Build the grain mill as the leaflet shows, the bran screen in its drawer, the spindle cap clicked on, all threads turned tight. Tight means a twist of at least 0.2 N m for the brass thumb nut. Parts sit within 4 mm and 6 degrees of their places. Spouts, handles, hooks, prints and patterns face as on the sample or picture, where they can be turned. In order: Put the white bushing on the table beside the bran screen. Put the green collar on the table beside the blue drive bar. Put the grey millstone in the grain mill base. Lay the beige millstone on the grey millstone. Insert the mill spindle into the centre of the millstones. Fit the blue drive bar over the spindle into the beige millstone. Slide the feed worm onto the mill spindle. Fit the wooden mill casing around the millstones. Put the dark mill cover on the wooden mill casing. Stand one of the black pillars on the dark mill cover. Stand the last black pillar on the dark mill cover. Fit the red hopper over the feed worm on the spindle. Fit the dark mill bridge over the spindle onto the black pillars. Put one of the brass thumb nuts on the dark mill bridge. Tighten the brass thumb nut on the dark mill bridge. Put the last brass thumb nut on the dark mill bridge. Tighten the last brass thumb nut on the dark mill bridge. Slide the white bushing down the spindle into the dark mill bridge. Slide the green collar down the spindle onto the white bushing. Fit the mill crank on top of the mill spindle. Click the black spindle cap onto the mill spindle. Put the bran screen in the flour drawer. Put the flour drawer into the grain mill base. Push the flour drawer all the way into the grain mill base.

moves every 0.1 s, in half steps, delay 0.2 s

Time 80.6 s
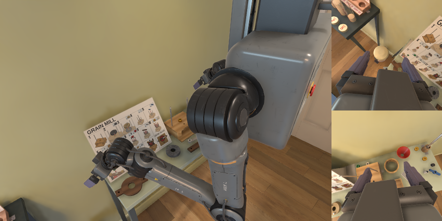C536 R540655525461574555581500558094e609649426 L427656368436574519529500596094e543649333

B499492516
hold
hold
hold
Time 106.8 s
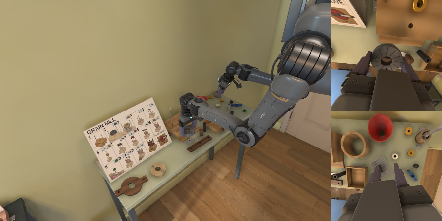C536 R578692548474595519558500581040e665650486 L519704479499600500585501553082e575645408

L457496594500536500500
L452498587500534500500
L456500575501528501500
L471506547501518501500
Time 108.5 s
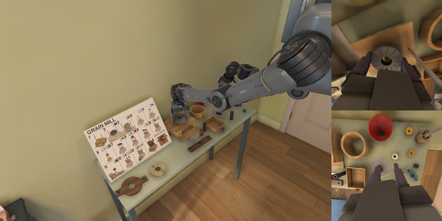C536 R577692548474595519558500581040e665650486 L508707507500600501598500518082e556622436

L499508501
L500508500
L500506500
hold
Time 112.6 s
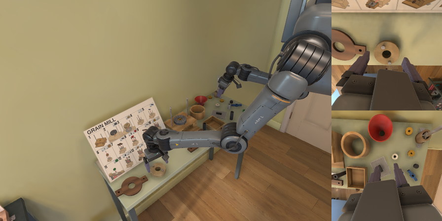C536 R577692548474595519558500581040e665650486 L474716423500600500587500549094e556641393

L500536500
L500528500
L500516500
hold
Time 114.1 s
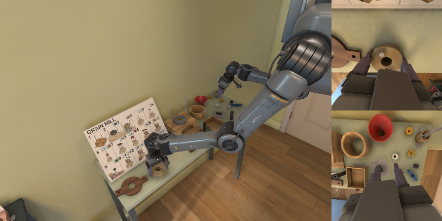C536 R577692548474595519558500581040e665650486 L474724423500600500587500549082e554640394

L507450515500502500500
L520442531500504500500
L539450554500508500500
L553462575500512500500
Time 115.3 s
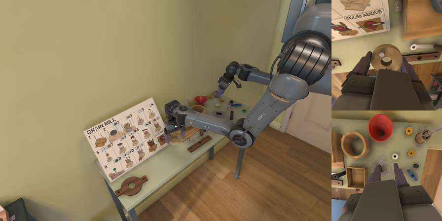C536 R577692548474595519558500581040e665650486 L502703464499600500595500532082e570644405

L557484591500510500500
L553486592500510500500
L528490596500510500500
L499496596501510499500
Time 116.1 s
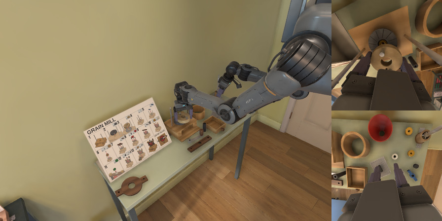C536 R577692548474595519558500581040e665650486 L510701504500600499598500518082e559629430

L492512509
hold
hold
hold
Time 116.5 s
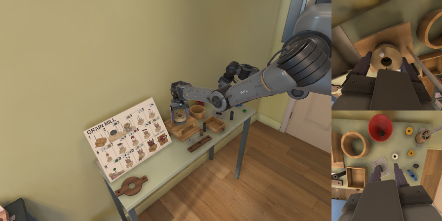C536 R577692548474595519558500581040e665650486 L508703507500600500598500517082e556623435

hold
L500504500
L500508500
L500506500
hold
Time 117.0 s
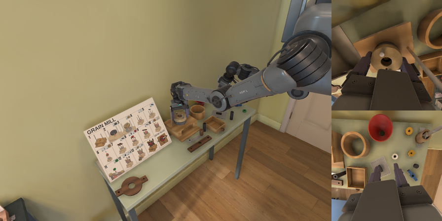C536 R577692548474595519558500581040e665650486 L508704507500600500598500517082e556623435

hold
L499500501500500500512
hold
hold
hold
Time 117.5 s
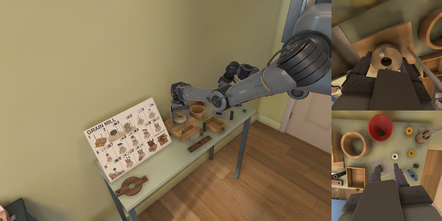C536 R577692548474595519558500581040e665650486 L508705507500600500598500517082e555622436

hold
hold
R502492516500502500490 L500482497
R505484535500504500500 L501466496
R508472558501508501500 L510462487501496501500
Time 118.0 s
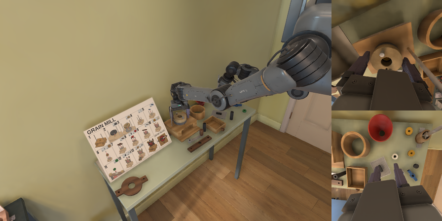C536 R577692548474595519558500581040e664650486 L508704507500600500598500517094e556623435

R512460578503514503500 L519464471504490501500
R513454590503516503500 L538482445506482503500
R513454596503516503500 L551496424506476506500
R515454597503514503500 L559502412506472506500
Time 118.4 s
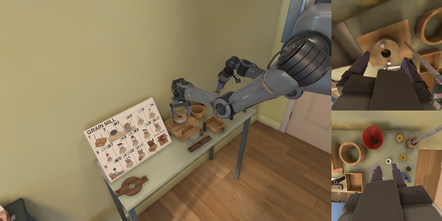C536 R579684563474594522565500576030e655650489 L510696502499600502597501523094e564635425

R516452596503514500500 L555500411509472505500
R515456589503514500500 L541500420509474505500
R513464576503514503500 L524498426507476504500
R508486552503510503500 L505496422507474504500
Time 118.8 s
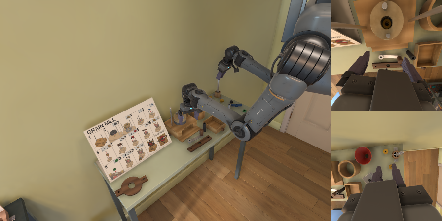C536 R583674584475593526573500569030e646648501 L522695484493599508591503542094e579647404

R503506528 L491494417509468505500
R503510508 L478494410510466507500
R501504501 L468492406510466507500
L458492405509466508500
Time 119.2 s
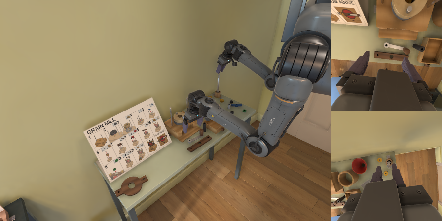C536 R584672594476593528576500564030e643647505 L522694466487598512579503561094e588650388

L453492408509468508500
L450494413510468507500
L453496422509470505500
L463498440506478506500
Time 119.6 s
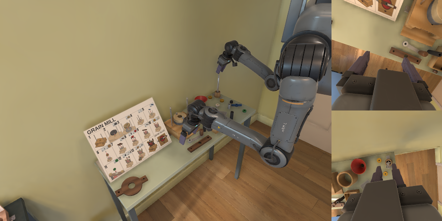C536 R584672594476593529576500564030e644647505 L513692445478596515561502579094e597650382

L475498460503486506500
L488500480501492501500
hold
R499500501
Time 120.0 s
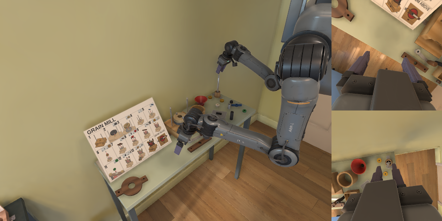C536 R584672594476593529576500564030e644647505 L506692433472595515548500588094e601650383

hold
hold
hold
R500512500
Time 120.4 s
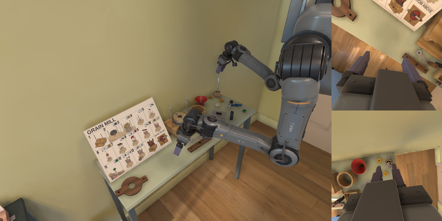C536 R584672594476593529576500564030e644647505 L506692433472595515547500588094e600650382

R501526501500502500500
R501536499
R500536500
R500532500
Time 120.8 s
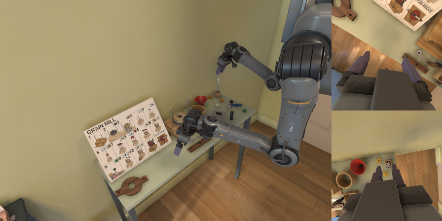C536 R584676594476593529577500564030e645648504 L506692433472595515548500588094e600650382

R500526500
R500514500
hold
hold
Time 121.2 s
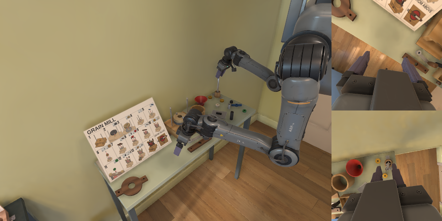C536 R584683594476593529577500564030e646648504 L506692433472595515548500588094e600650382

R500500500500500500470
hold
hold
hold
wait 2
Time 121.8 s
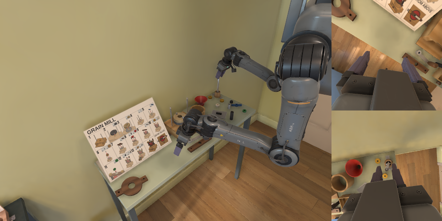C536 R584683594476593529577500564020e646648504 L506692433472595515548500588094e600650382

hold
hold
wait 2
R500484500
R500466500
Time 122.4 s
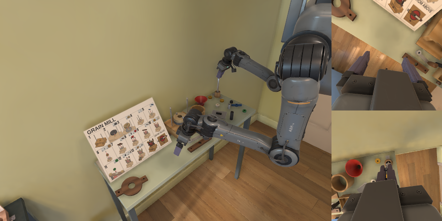C536 R584683594476593529577500564008e646648504 L506692433472595515548500588094e600650382

R500446500
R500434500
R494432494
R484440485
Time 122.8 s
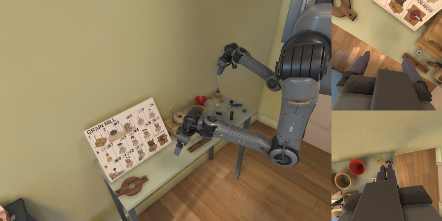C536 R584672594476593529577500564008e644647505 L506692433472595515548500588094e600650382

R467456463
R448470442
R436478428
R433480425
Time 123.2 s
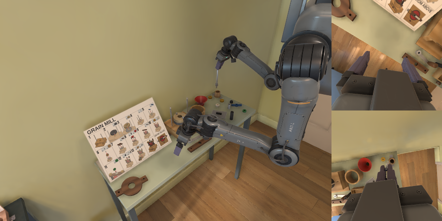C536 R577662586476593529577500564008e644647507 L506692433472595515548500588094e600650382

R429484424501500501500
R428484425
R426486427
R423486427
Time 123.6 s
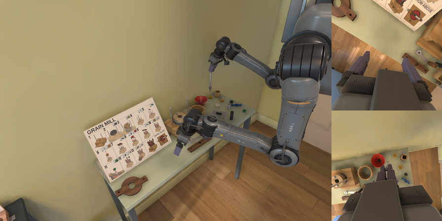C536 R562658569476592530577499563008e645646511 L506692433472595515548500588094e600650382

R422488428
R423490430
R422490428
R422488428
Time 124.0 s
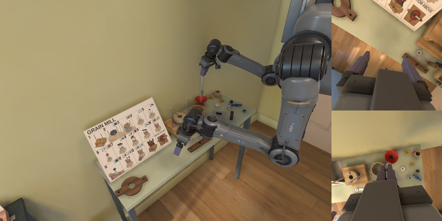C536 R545656553476592530577499563008e638643516 L506692433472595515548500588094e600650382

R423488430
R423490430
R423490427
R426490427
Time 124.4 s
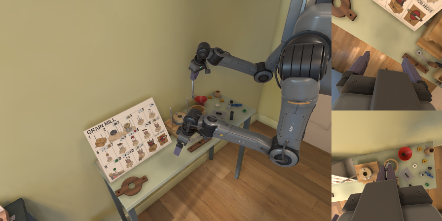C536 R528653537476592530577500563008e624638517 L506692433472595515548500588094e600650382

R433494422
R443498415
R454502415497498500500
R466506423
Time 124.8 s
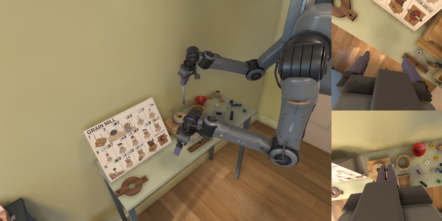C536 R513652520476592530577500563008e611632513 L506692433472595515548500588094e600650382

R479512447
R488514472
R496510490
hold
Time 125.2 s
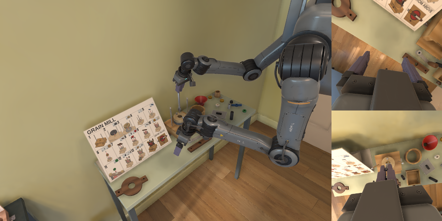C536 R507655508476593529577500564008e606629508 L506692433472595515548500588094e600650382

hold
R503508500
R503520500
R500532500
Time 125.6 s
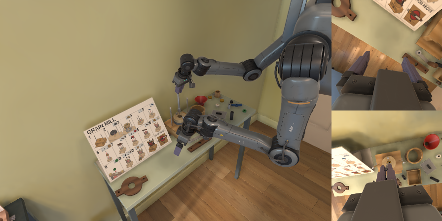C536 R507656507476593528577500564008e606630507 L506692433472595515548500588094e600650382

R500536500
R500530500
R500522500
R500512500
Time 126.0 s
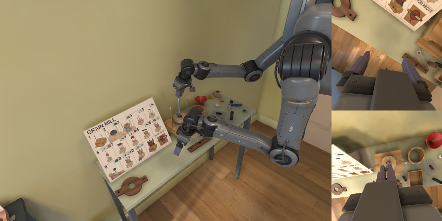C536 R508663507476593528577500564008e608631507 L506692433472595515548500588094e600650382

hold
hold
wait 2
R499500501501500499500
R499504501
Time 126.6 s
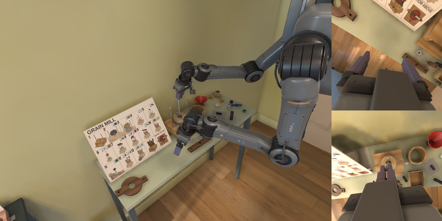C536 R508665507476593528577500564008e608631507 L506692433472595515548500588094e600650382

R500508500
R501510499
R500512500
R500512500
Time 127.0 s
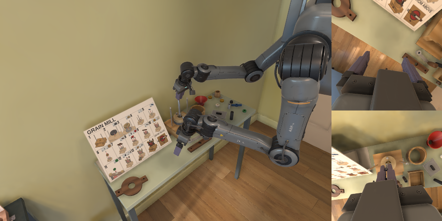C536 R508666507476593529577500564008e608631507 L506692433472595515548500588094e600650382

R500510500
R500508500
hold
hold
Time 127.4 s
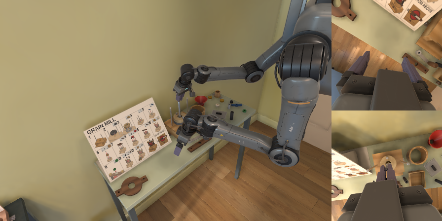C536 R507669507476593529577500564008e609632506 L506692433472595515548500588094e600650382

R499500501500500500531
hold
hold
hold
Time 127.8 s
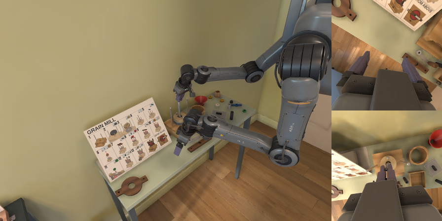C536 R507669507477593529577500564008e609632506 L506692433472595515548500588094e600650382

hold
hold
hold
hold
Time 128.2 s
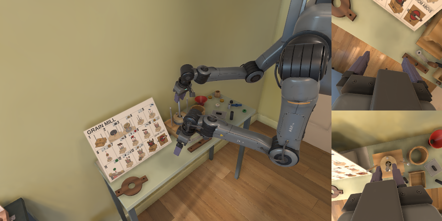C536 R507669507476593529577500564039e608632506 L506692433472595515548500588094e600650382

hold
hold
hold
hold
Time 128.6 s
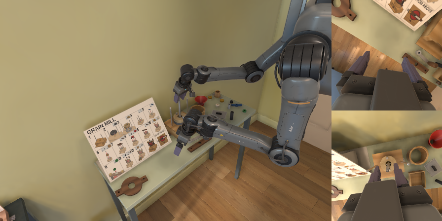C536 R507669507476593529577500564039e609632506 L506692433472595515548500588094e600650382

R512500487
R525500474
R539504471500502500500
R549510478497506500540
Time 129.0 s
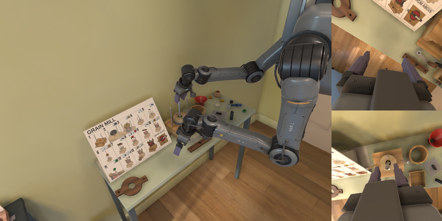C536 R510669504476593529577500564039e610633506 L506692433472595515548500588094e600650382

R561520506494510497540
R573532534491514497540
R583538549491518497540
R587538553491520497540
